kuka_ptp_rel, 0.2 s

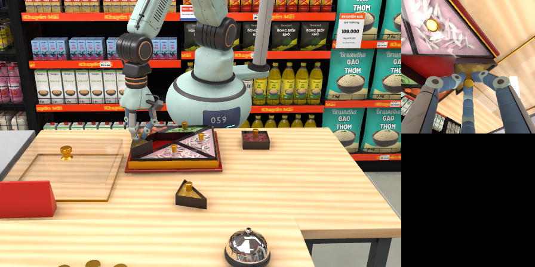R joints 46 29 108 8 38 37, 310 -348 905, -1 -1 -100, 1 -100 1, 8, tips 0 -12 146, 12 7 146, -9 6 146. Torso joints 275. Base. Camera 1453 -523 1414, -87 28 -40, 30 95 0

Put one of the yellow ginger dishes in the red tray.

PTP_REL {A1 -0.07, A2 0.61, A3 0.01, A4 0.10, A5 -0.61, A6 -0.07}
GRIP(0.0)
